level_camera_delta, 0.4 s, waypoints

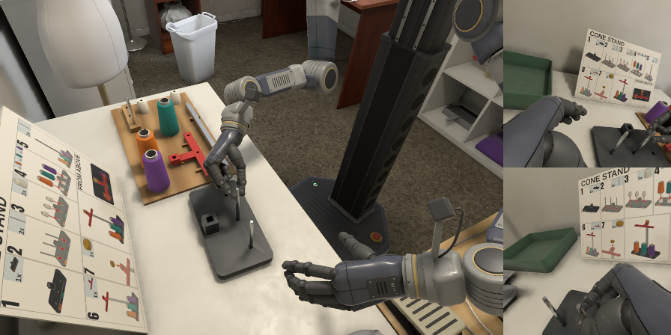R -17 551 454, 41 60 -69, -86 0 -51, 0, tips 16 36 123, 17 54 125, 7 45 63, -10 43 56, -22 42 51. L 126 492 279, -43 57 70, 85 0 52, 96, tips 15 12 123, 21 -106 124, 4 -106 125, -13 -107 122, -28 -104 102. Base. Camera 663, 2 72 69, 100 -3 0

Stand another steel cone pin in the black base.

R500507499501500501500t502516495i502484493m500500500r500500500l501500500 L500500500 B500500500
